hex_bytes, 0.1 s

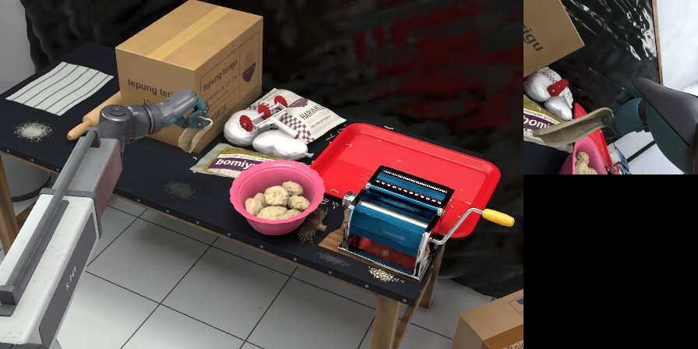R -110 864 1346, 69 68 25, 40 -65 65, 0, tips 17 42 122, 17 58 122, 7 33 71, -8 29 64, -17 31 56. Camera 1632, 1 60 80, 100 -2 0

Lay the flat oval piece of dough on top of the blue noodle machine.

72D86188F8097DE82FFFF800800800800800800800800800800800800800800800
